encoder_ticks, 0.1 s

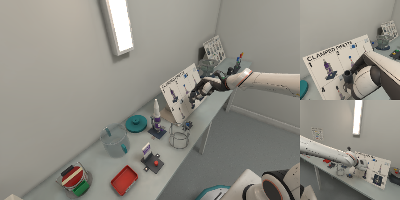R joints 31 -12 126 47 35 -27, 585 -134 191, 42 49 -76, 76 -65 0, 13, tips 21 45 176, 21 94 178, 9 64 89, -14 61 79, -31 59 72. Torso joints 345. Base. Camera 159 446 702, 68 -42 -60, -57 -81 -9
2405,1917,3476,2578,2448,1746,13,21,45,176,21,94,178,9,64,89,-14,61,79,-31,59,72,345,0,0,2048

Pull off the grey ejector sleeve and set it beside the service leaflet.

2451,1967,3499,2694,2437,1598,0,27,92,154,32,40,152,9,64,89,-15,61,79,-30,59,73,345,0,0,2048
